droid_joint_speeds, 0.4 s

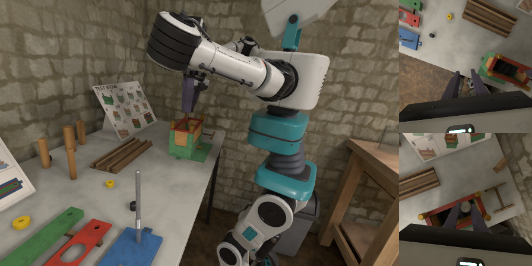R joints 116 2 -111 90 -80 73 94, 478 31 198, 28 -5 -96, -18 -98 0, 32. L joints 115 67 -89 129 -67 102 114, 320 265 271, 0 0 -100, 76 -65 0, 34. Torso joints 375. Base. Camera -89 823 430, 49 -80 -34, -83 -55 10

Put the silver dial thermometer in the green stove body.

[-0.03, -0.01, -0.03, 0.02, -0.04, -0.04, 0.04, 1.00, 0.00, 0.00, 0.00, 0.00, 0.00, 0.00, 0.00, 0.74, 0.000, 0.000, 0.000, 0.000]
